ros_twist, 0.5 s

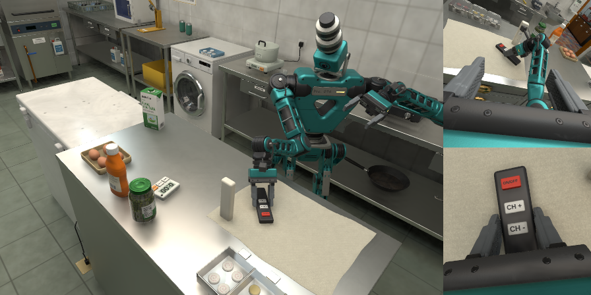R 591 -330 22, 57 4 -82, 7 -100 0, 49. L 393 12 281, 51 -81 -28, -77 -58 27, 94. Camera 1404 -499 789, -83 2 -55, 0 100 3

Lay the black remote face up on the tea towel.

right_twist: {linear: {x: 0.000, y: 0.000, z: 0.000}, angular: {x: 0.00, y: 0.00, z: 0.00}}
right_gripper: {position: 0.073}
left_twist: {linear: {x: 0.000, y: 0.000, z: 0.000}, angular: {x: 0.00, y: 0.00, z: 0.00}}
left_gripper: {position: 0.094}
